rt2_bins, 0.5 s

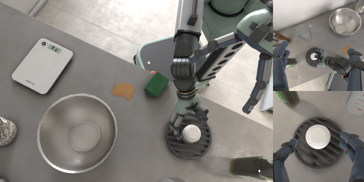R 346 576 85, -7 63 -77, 99 11 0, 96, tips 0 -57 146, 12 56 147, -12 56 146. L 366 530 432, 53 31 -79, 37 -92 -12, 126, tips 0 75 145, 12 -74 147, -12 -74 147. Camera 602 630 828, -15 -31 -94, -95 32 4

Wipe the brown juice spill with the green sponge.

0 136 63 143 122 130 60 59 128 128 128 128 128 128 128 128 128 128 128 128 128 128 128 0 128 128 128 128 128 128 128 128 128
